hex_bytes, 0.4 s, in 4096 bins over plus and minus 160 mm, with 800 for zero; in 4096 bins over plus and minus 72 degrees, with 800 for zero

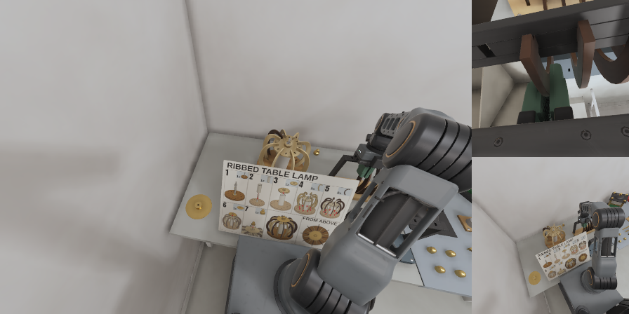R 469 558 366, -5 96 -26, 98 0 -19, 5. Base. Camera 737, 0 79 62, 100 0 0

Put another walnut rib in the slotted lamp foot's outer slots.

7526E053380F7F3843FFF800800800
